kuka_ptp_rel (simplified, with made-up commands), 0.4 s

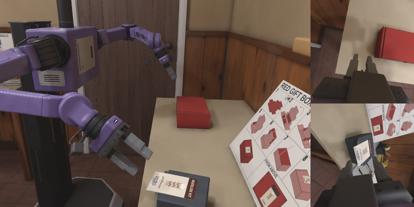R joints 106 119 64 121 -116 -36 -53, 460 -547 902, 81 -14 -57, 56 -10 82, 55. L joints 108 62 73 125 -87 -86 94, 517 217 941, 50 2 -87, 4 -100 0, 24. Torso joints 696. Base. Camera 548 -1060 1245, -9 94 -34, 99 10 2

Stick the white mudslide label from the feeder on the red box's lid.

R: PTP_REL {A1 2.27, A2 -6.41, A3 -5.21, A4 -5.99, A5 -4.58, A6 3.45, A7 3.86}
L: PTP_REL {A1 -0.04, A2 -0.02, A3 -0.01, A4 -0.10, A5 -0.01, A6 0.06, A7 -0.10}
